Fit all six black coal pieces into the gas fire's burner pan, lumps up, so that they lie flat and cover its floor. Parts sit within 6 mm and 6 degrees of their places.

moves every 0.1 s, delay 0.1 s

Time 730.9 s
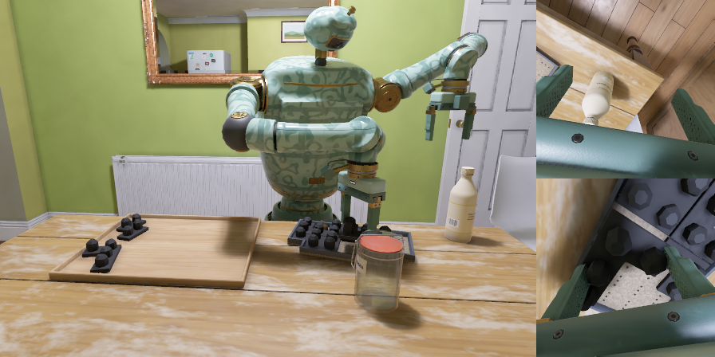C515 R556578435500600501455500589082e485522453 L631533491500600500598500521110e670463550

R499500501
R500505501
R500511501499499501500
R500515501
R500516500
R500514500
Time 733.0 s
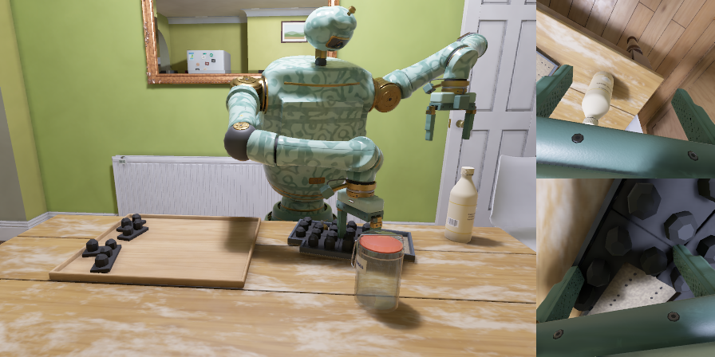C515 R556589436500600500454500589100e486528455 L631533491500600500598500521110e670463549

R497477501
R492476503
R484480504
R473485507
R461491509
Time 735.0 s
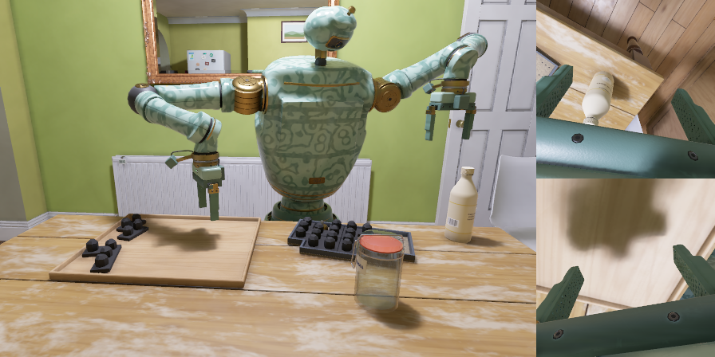C515 R460577458501600500455500589100e409504504 L631533491500600500598500521110e670463550

R441501514500501500500
R441502514e496481540
R441504514
R441507514
R446509514
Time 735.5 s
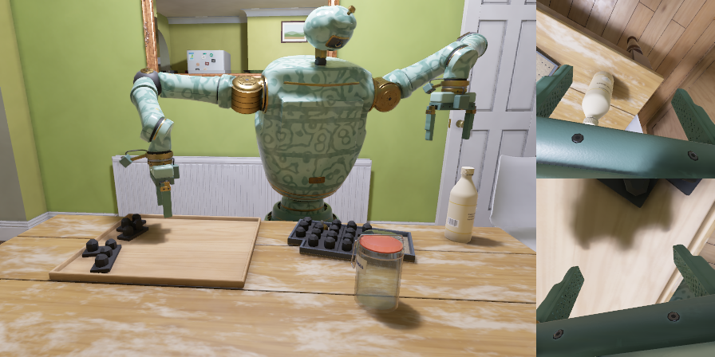C515 R428578466501600500456501590100e406492526 L631533491500600500598500521110e670462549

R456510511
R468509508
R480505505
R490501502
R496500501
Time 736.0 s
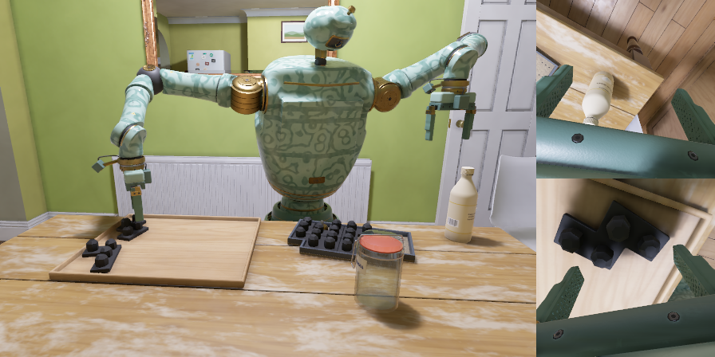C515 R410583470501600500456500590100e406489532 L631533491500600500598500521110e670462549

hold
hold
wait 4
R501500500
hold
hold
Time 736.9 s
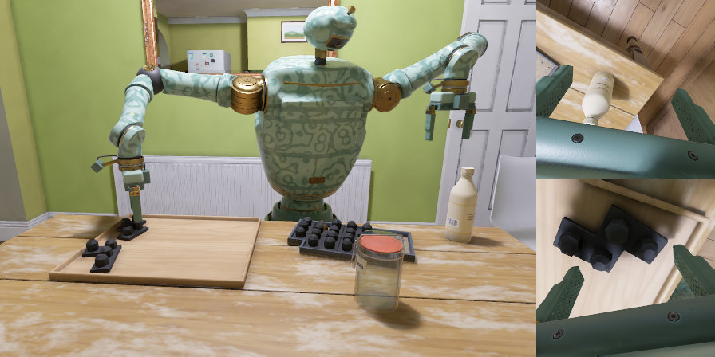C515 R409583470501600500456500590100e406489532 L631533491500600500598500521110e670462549

hold
R500504500
R500508500
R500511499500500501500
R500511499
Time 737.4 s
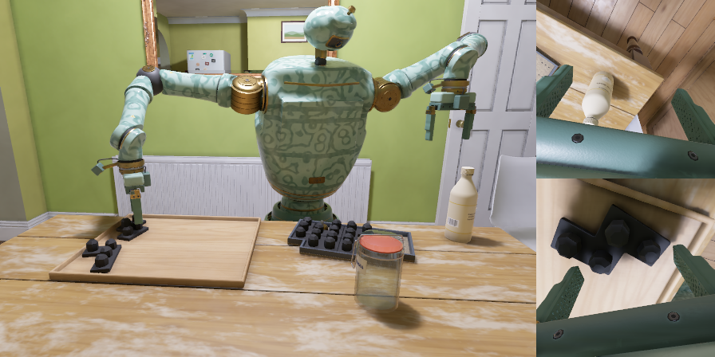C515 R409585470501600500455500590100e406490531 L631533491500600500598500521110e670462549

R500510500
R500509501
hold
R500502500500500500460
R500501500500500500460
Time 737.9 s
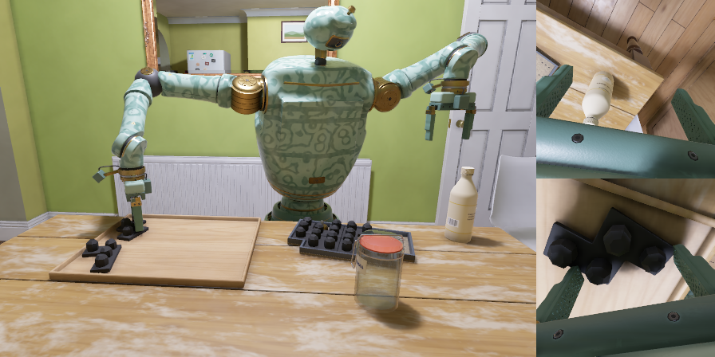C515 R410590470500600500456500590099e406491528 L631533491500600500598500521110e670462549

R500500501500500500460
R500500501500500500490
R500498501500500500490
R500489501500500500490e500500508
R501478500500499500500
R505471499500498500500
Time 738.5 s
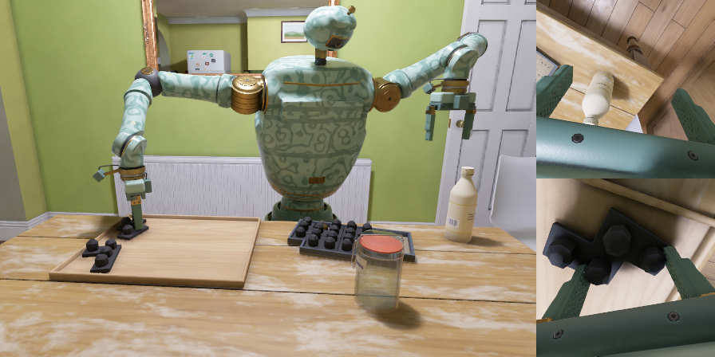C515 R409588470500600500455499590081e406491530 L631533491500600500598500521110e670462549

R511469499500497500500
R522474498500494500500
R533480497500491499500
R546487495500487499500
R555493493500485500500
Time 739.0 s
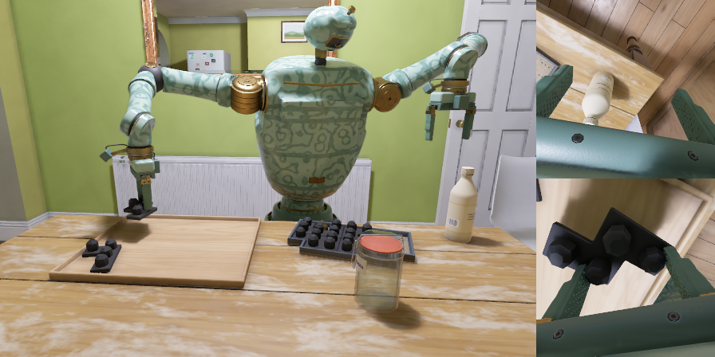C515 R419574469500600500448500585081e406487533 L631533491500600500598500521110e670462549

R559497493501484500500e498515474
R560499493501483499500
R560499493500483499500
R560500494500483500500
R560500493500483500500
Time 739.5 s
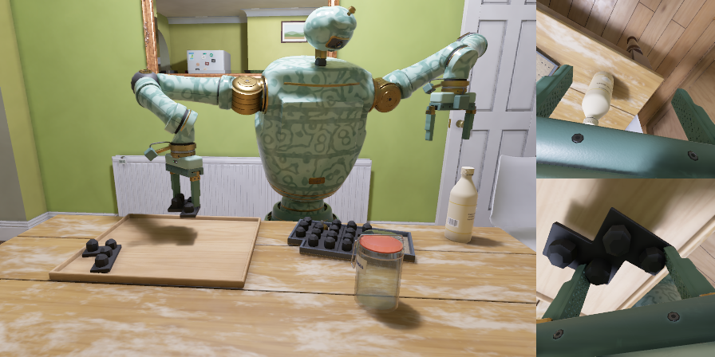C515 R449572465500600501425499566081e406495519 L631533491500600500598500521110e670463549

R560500493500483499500
R560499493500484499500
R560499493499484499500e529530446
R560500494500483500500e536525445
R560500493500483500500e543521446
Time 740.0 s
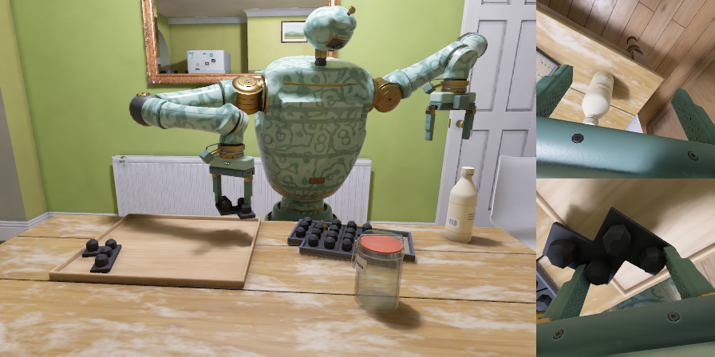C515 R482572462500600500408500540081e416512491 L631533491500600500598500521110e670462549

R560500493500483499500
R560499494500483499500
R560499494500484499500
R560499494500484499500
R561499493499483499500
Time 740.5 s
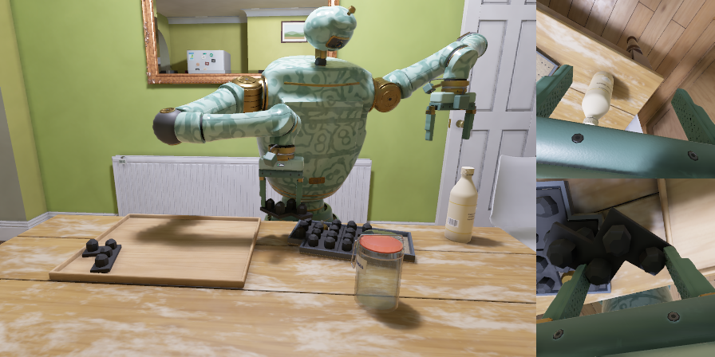C515 R514572458500600501400499509081e442521465 L631533491500600500598500521110e670462549

R560499493499483499500
R560499493500483499500
R560499493500483499500
R560501494499484499500
R559502494499484499500
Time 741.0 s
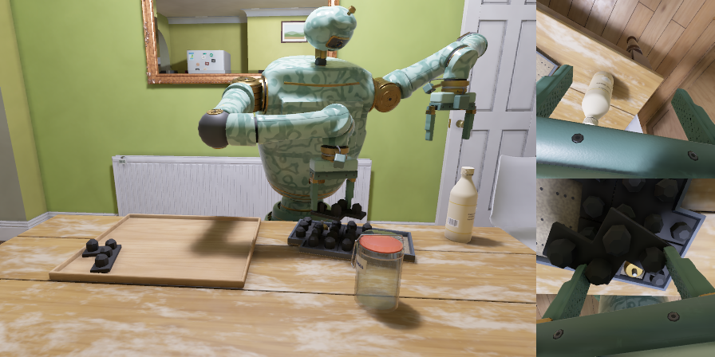C515 R546572454499600501403499478081e474520453 L631533491500600500598500521110e670462549

R550505494500486499500
R539508495500489498500
R526511496500493498500
R515511498499496499500
R507507499499498499500
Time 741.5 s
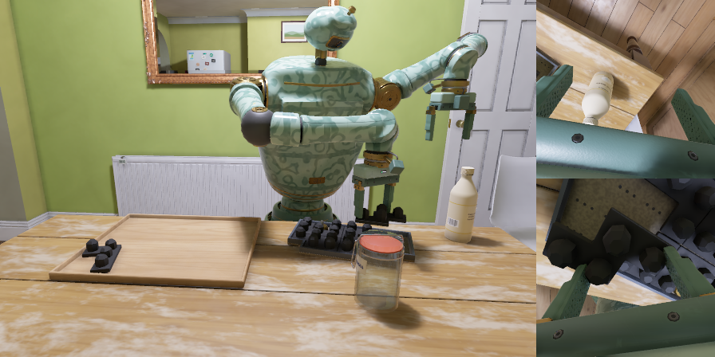C515 R569575452500600501410500457081e498519454 L631533491500600500598500521110e670462549

R502504499
hold
hold
hold
R499505502
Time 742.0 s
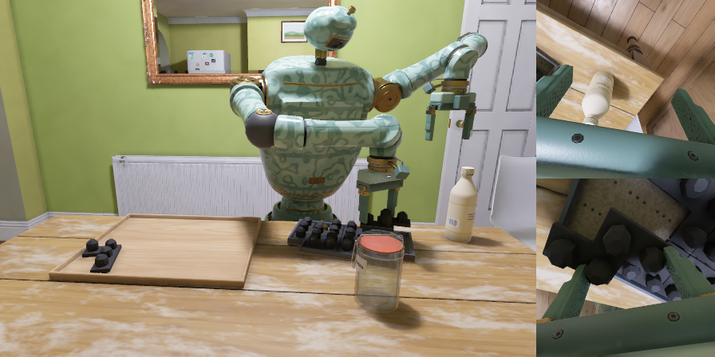C515 R572578451501600500411501455081e499520454 L631533491500600500598500521110e670462549

R498511502
R498515502500499500500
R499516501
R500515501
R500512500
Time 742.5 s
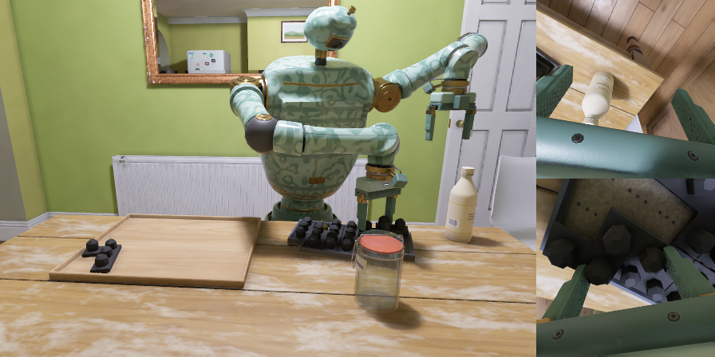C515 R572584452500600500411500454081e499524455 L631533491500600500598500521110e670462549

R499508501
R499506501
R500504501
R500502501
hold
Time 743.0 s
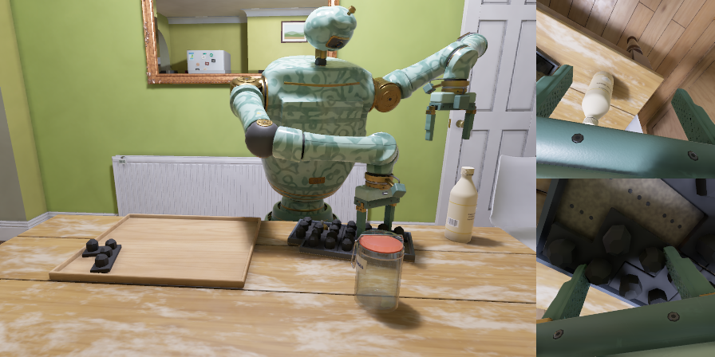C515 R572589452501600500411501454081e499527456 L631533491500600500598500521110e670462549

hold
hold
R500500501500501500519
hold
hold
hold
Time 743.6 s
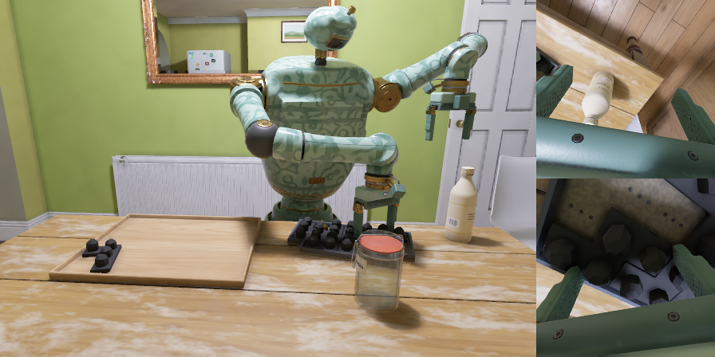C515 R572589452501600500411501455100e499527456 L631533491500600500598500521110e670462549

R500498500
R500489500
R499480501
R494476500
R488477499500502500500
R478483497500504500500e478494495
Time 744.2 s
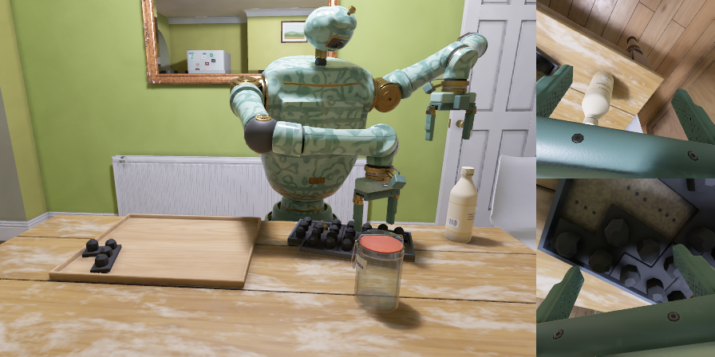C515 R571583452501600500411501455100e498523455 L631533491500600500598500521110e670462549

R466489495500506501500e467498496
R452493493500509500500
R443496492500510500500
R438499492501511500500
R437500492501511501500
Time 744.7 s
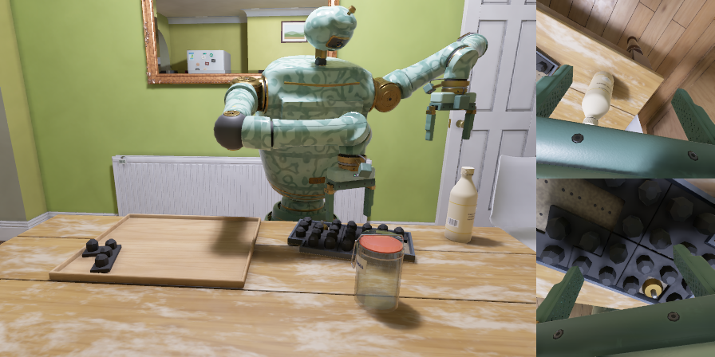C515 R550577449501600499406501466100e477521453 L631533491500600500598500521110e670462550

R437500492500511501500
R438500491500512501500
R438500491501512500500
R437500492501511500500
R437500492500511501500
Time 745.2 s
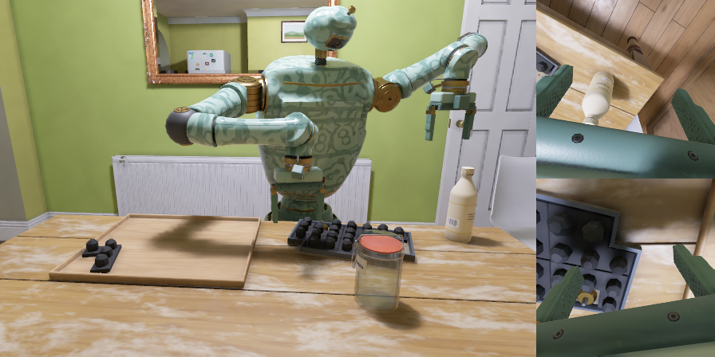C515 R521577445501600500401501485100e446519462 L631533491500600500598500521110e670462550

R438499491500511501500
R438500491500511501500
R438500492500511500500
R438499492500511500500
R438499491500511501500
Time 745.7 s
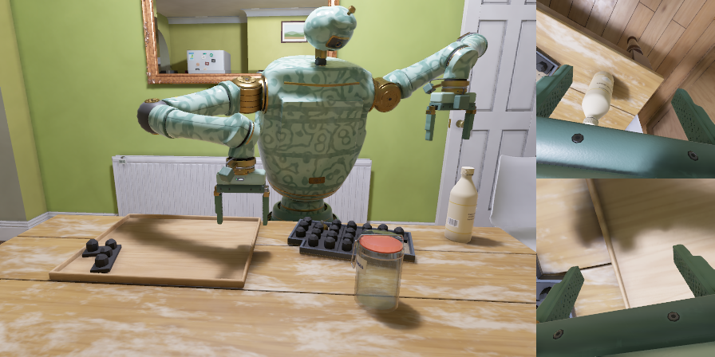C515 R484577439501600500400501508100e423514480 L631533491500600500598500521110e670462550

R438499491500511501500
R438500491500512500500
R439500491500512500500
R439500492500511500500
R438500492500511501500
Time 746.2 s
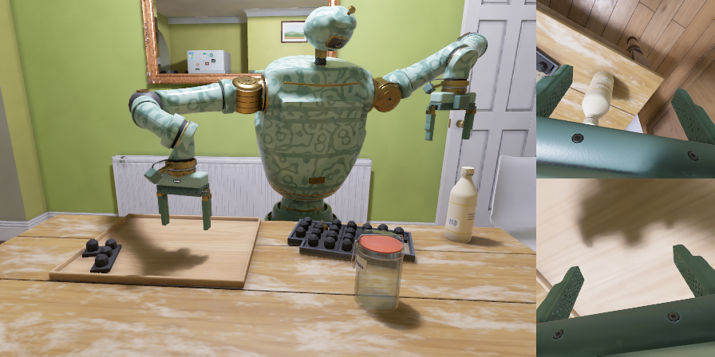C515 R450577434501600500404501529100e413508495 L631533491500600500598500521110e670462550

R438502491500511501500
R439506491500511500500
R440509491499511500500
R449510493499509501500
R460510494500507501500
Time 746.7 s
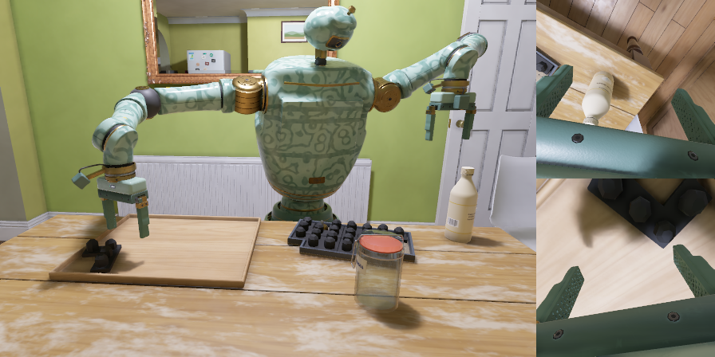C515 R417580429501600500412501548100e411506500 L631533491500600500598500521110e670462550

R474508496500505501500
R484504498500503501500
R493501499
hold
hold
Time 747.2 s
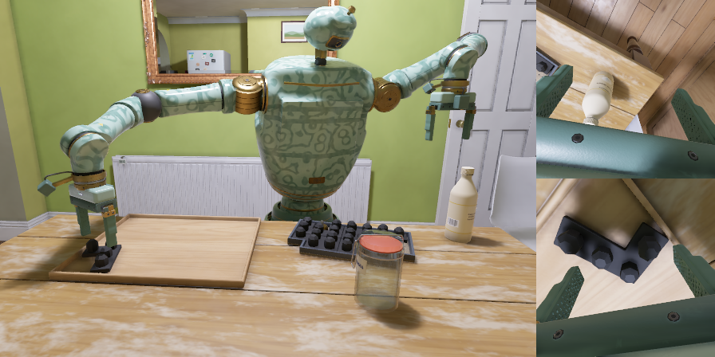C515 R404583428501600501416500555100e412508497 L631533491500600500598500521110e670462549

hold
R501504500
R501509499
R500512499
R500512500
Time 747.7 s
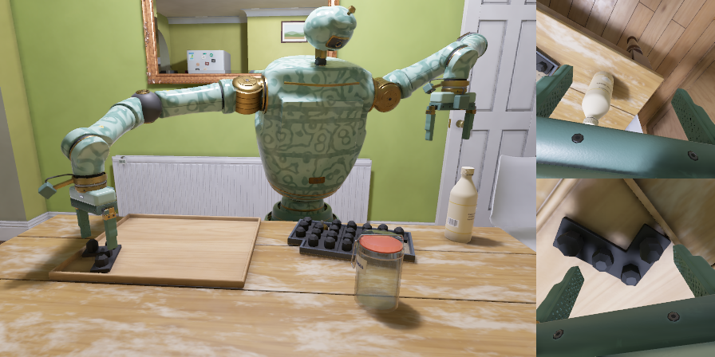C515 R404585427500600500416500555100e412509496 L631533491500600500598500521110e670462549

R500511500
R500508500
R500505500
R500502501
hold
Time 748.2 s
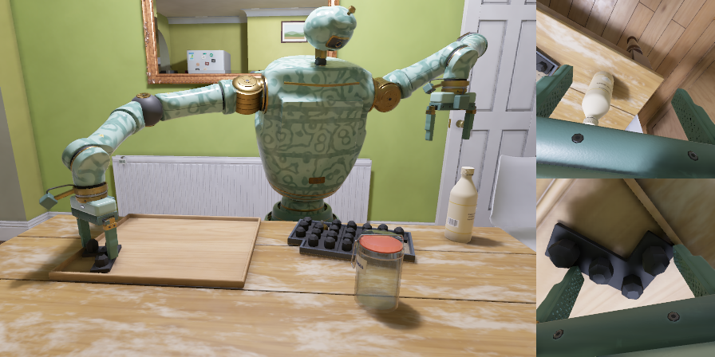C515 R404590427500600500416500555100e413511495 L631533491500600500598500521110e670462549

hold
R500500500500499500460
R500500500500499500460
R501500500499500500460
R500499500499500500490
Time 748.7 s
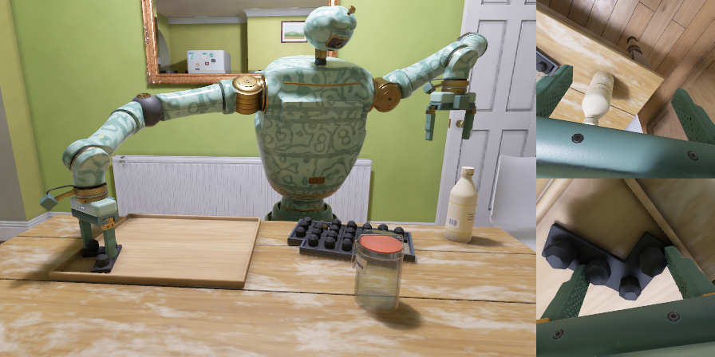C515 R404590427500600501416500554083e413511495 L631533491500600500598500521110e670462549

R500500501500500500490
R500500500500500500490
hold
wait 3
R500489501
R501477501
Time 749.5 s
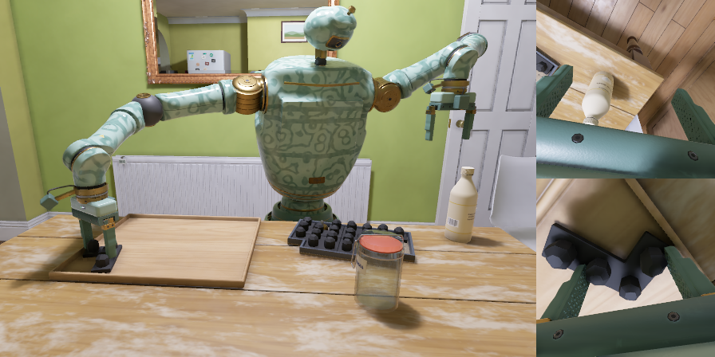C515 R404590427500600501416500554083e413511495 L631533491500600500598500521110e670462549

R504469501500498500500
R509467501500494500500
R517472502500487500500
R527480503500481499500
R537487503500475499500
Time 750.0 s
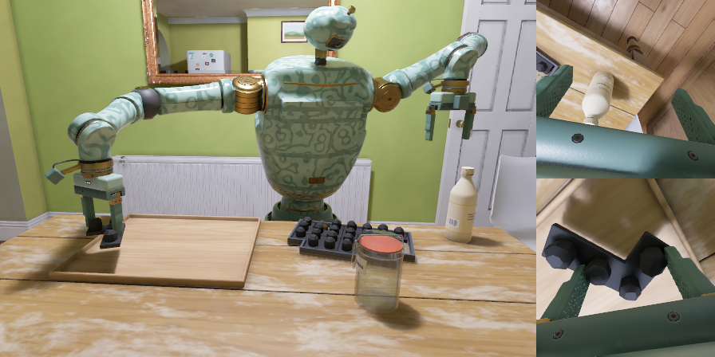C515 R410575428499600500409500542083e411506499 L631533491500600500598500521110e670462549

R545492503501470500500
R549495503501467500500
R550498503500466500500
R549499503500466499500
R549500504500467499500e506502487
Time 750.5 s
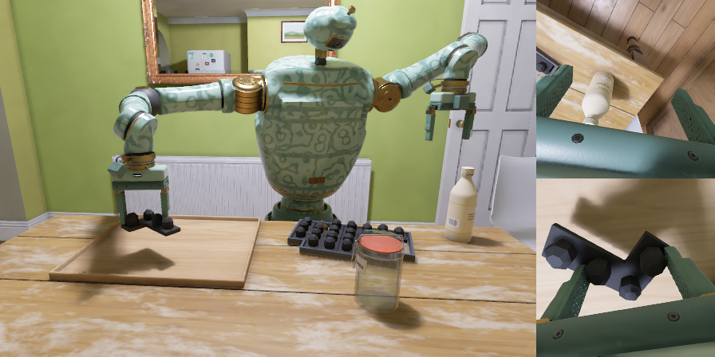C515 R434572429499600500401499485083e411506498 L631533491500600500598500521110e670462549

R549500504500467499500e507501485
R549499503500467500500
R549499504501467500500
R549499504500467500500
R549499504500466499500
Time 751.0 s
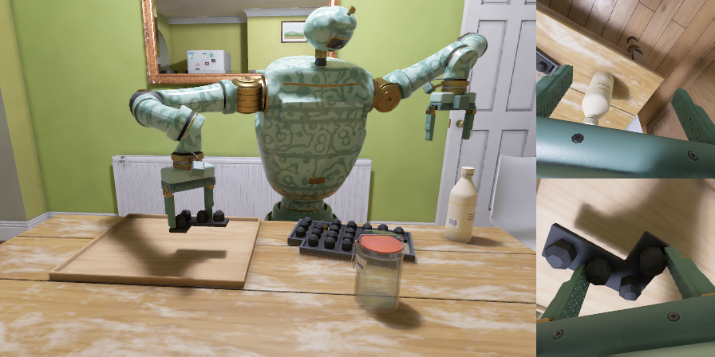C515 R460572431499600500429500430083e416508489 L631533491500600500598500521110e670463549

R548499503500466499500
R548500503501467500500
R549499503500467500500
R549499504500467500500
R549499504500467499500
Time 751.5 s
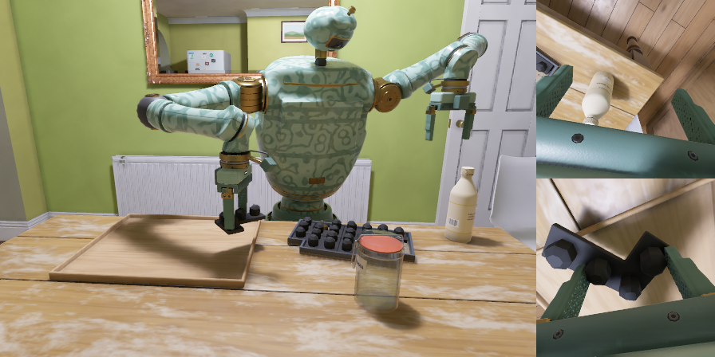C515 R487572433500600500484500401083e426511476 L631533491500600500598500521110e670462549

R549499504500467499500
R549499503500467499500
R548499503500467500500
R548499503500467500500
R549499504500467500500
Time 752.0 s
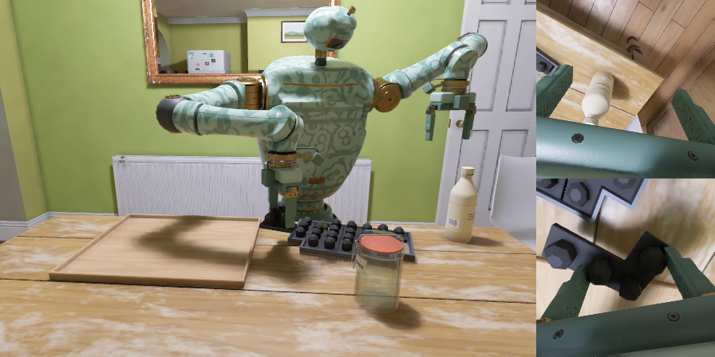C515 R513572434500600500545500411083e443512462 L631533491500600500598500521110e670462549

R549499504500466499500
R549498504500466499500
R548498503500467500500
R548499504500467500500
R549499503499467499500
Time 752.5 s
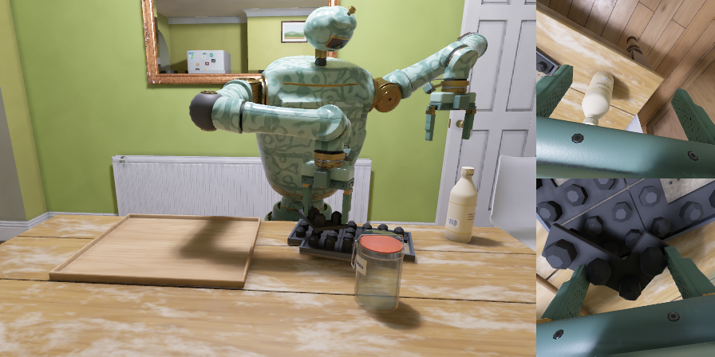C515 R539572436499600501589501454083e466509452 L631533491500600500598500521110e670462549

R549499504499467499500
R549498504500466499500
R548500503500466500500
R547502503500468500500
R540505503499472499500
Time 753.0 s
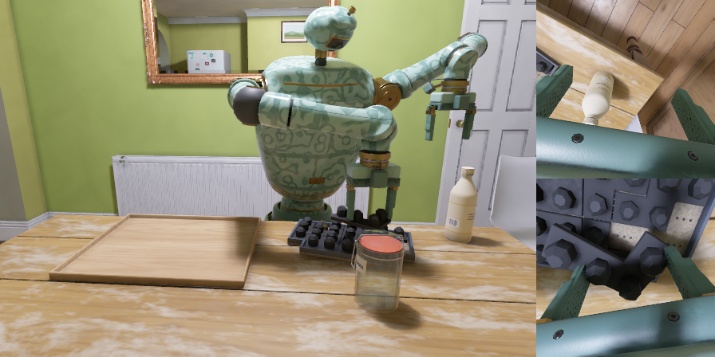C515 R566573438500600501599500515083e492506451 L631533491500600500598500521110e670462549

R532507502499478499500
R521509501500485499500
R512510501500491500500
R505508501
R501504501
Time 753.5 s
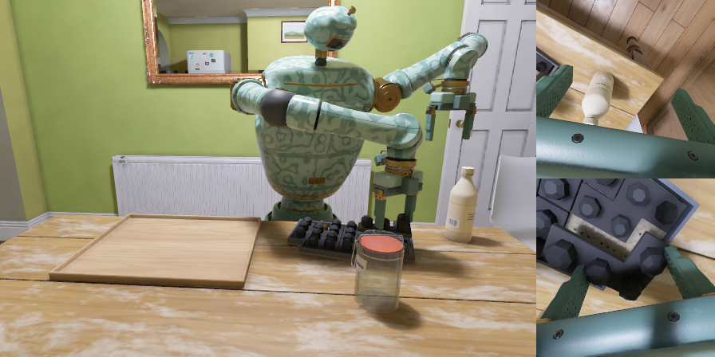C515 R578577439500600501590500544083e509508454 L631533491500600500598500521110e670463549

hold
hold
hold
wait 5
R499505501500499500500
R499511501
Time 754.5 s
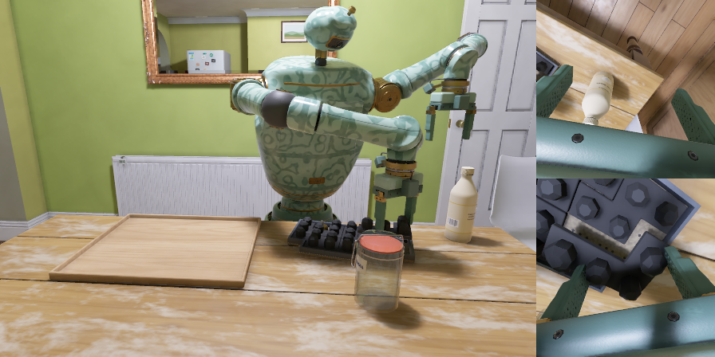C515 R579578439500600501589500545083e509508455 L631533491500600500598500521110e670463550

R500515501500499499500
R500516501e500514503
R499515501e501513503
R500512501e502509502
R500508500
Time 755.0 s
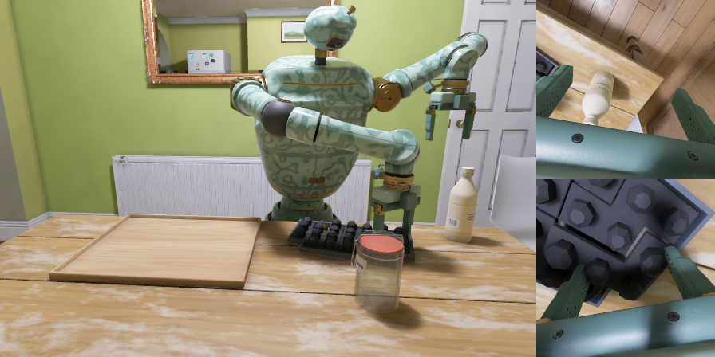C515 R579587439501600501589499546083e509514456 L631533491500600500598500521110e670462549

R500506500
R499503500
R500502501
hold
hold
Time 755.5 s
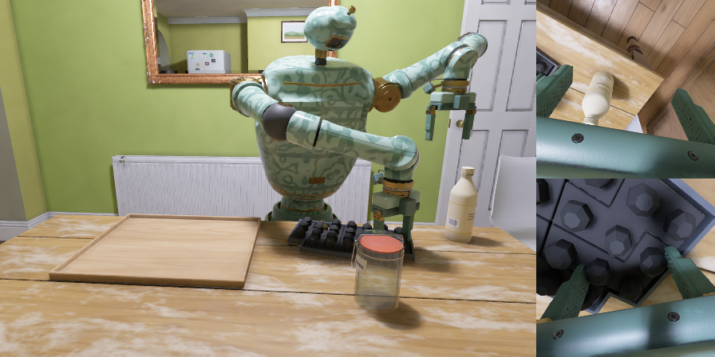C515 R579590439501600501589499546083e510516456 L631533491500600500598500521110e670462549

hold
R499499500500500500517
hold
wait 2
R500498500
R500490500
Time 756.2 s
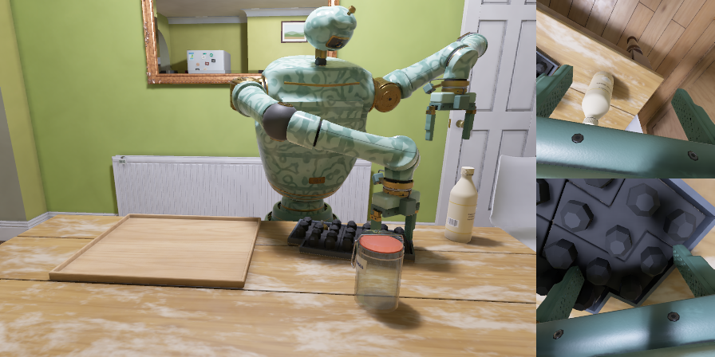C515 R579590439501600501589499546100e510516456 L631533491500600500598500521110e670462549

R500480501
R497472503
R493467505500500500510
R487464508
R481462512
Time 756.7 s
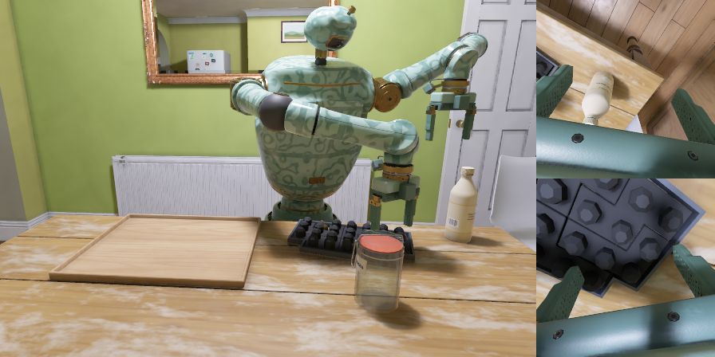C515 R578581440501600500589499546100e507509454 L631533491500600500598500521110e670462549

R477462515
R475463516500500501500e473480495
R476466515
R480470513
R486478510
